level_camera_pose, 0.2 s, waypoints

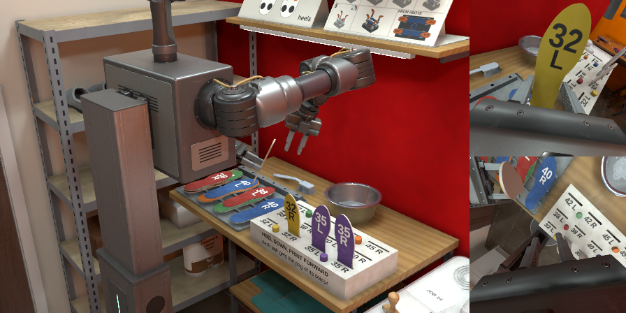R 172 660 1625, -32 95 4, 95 32 -3, 32. L 62 774 1763, 87 42 -24, -24 -6 -97, 54. Base. Camera 1722, -1 39 92, 100 4 0
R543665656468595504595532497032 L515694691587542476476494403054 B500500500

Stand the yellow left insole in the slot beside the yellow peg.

R533660682460591511588542477032 L515694691587543476476494403045
